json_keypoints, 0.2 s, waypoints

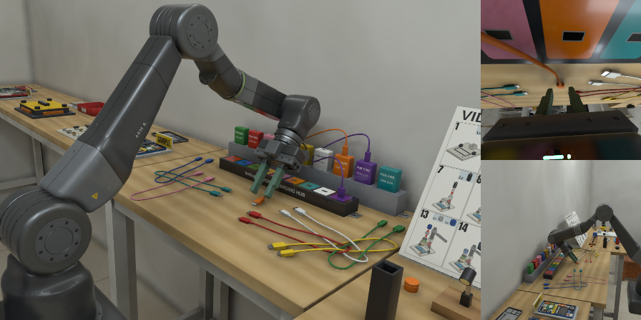R 533 -41 32, -64 -8 -76, 12 -99 0, 30. Base. Camera -130 -672 385, 65 70 -29, 74 -67 4
{"arm": {"points": [610.1, -32.2, 123.2, 529.9, -16.5, 31.7, 536.1, -66.2, 31.6]}, "base": [0.0, 0.0, 0.000]}

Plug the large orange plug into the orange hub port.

{"arm": {"points": [607.3, -33.9, 114.1, 528.0, -17.4, 22.1, 533.7, -67.3, 22.0]}, "base": [-0.2, 0.0, 0.000]}
